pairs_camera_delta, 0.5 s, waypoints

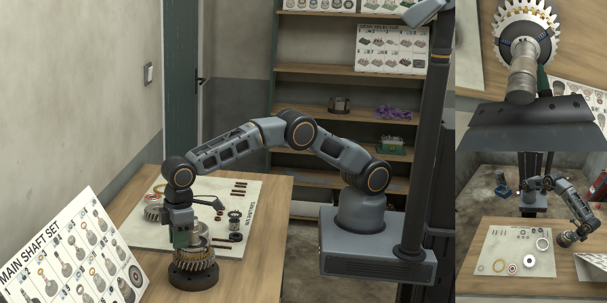R -126 229 1356, -2 94 34, 37 32 -87, 20. Base. Camera 793, 2 -94 -34

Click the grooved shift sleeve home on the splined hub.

position x=+3 y=-89 z=-23 rotation rx=+0.5 ry=+6.2 rz=-0.5 grip=+1 | base forward=+0 left=+0 turn_left=+0.0
